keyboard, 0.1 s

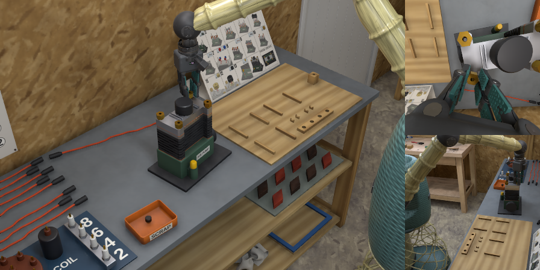R -54 955 1455, 0 100 0, -91 0 -41, 22. Camera 1197, -1 62 79, 100 1 0

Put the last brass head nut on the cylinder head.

> e12 x22
